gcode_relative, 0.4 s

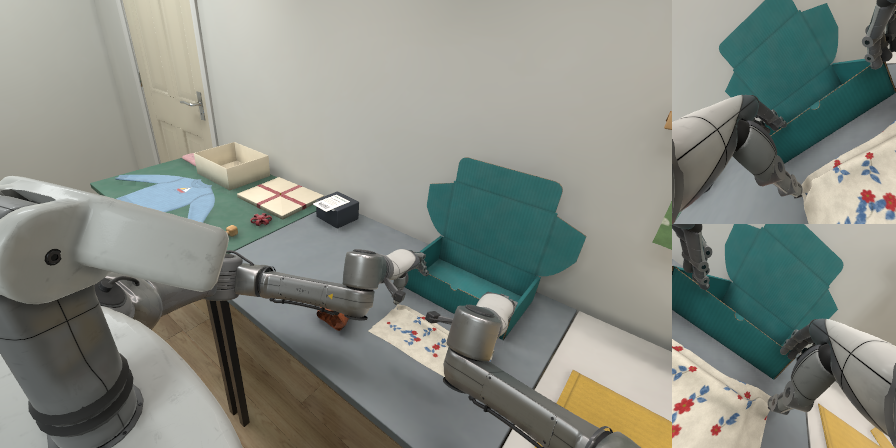R 746 -94 83, 40 2 -91, 91 6 40, 71, tips 11 7 134, 25 94 136, 7 95 135, -12 95 131. L 749 111 85, 41 -1 -91, -91 2 -41, 93, tips 10 5 134, 24 -103 137, 7 -107 135, -12 -107 131. Base. Camera 48 -272 724, 63 58 -51, 68 -73 1

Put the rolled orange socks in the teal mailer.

T1 G91 G1 X-11.7 Y17.3 Z20.6 A-3.5 B20.1 C14.4 S70.8
T2 G91 G1 X-26.7 Y21.5 Z19.0 A2.4 B21.3 C-12.5 S93.8
